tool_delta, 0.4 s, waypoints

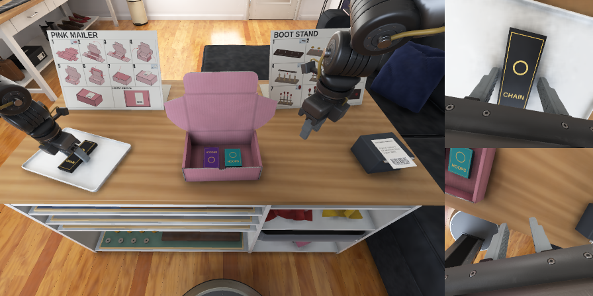R 229 382 380, 0 100 9, 81 -5 59, 35. L -501 564 437, 5 99 12, 95 -1 -32, 64. Base. Head 0 50. Camera 583, 0 77 64, 100 0 0

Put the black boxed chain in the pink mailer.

R500500500 L500500500501501499497 B500500500 E501499
